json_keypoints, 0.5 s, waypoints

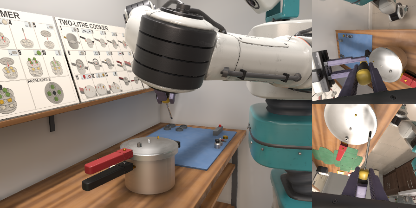R 379 -3 294, -1 71 -71, -100 0 1, 26. L 380 24 318, 0 -71 -71, 0 71 -71, 29. Base. Camera 194 789 412, 26 -95 -16, -97 -26 -3
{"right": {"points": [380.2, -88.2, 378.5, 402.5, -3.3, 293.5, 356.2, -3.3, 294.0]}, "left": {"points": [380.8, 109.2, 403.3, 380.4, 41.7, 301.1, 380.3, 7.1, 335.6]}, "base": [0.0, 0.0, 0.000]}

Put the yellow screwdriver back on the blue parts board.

{"right": {"points": [380.0, -88.2, 378.7, 389.4, -3.3, 293.8, 369.4, -3.3, 294.0]}, "left": {"points": [380.7, 109.3, 403.5, 380.3, 52.7, 290.4, 380.0, -3.8, 346.9]}}
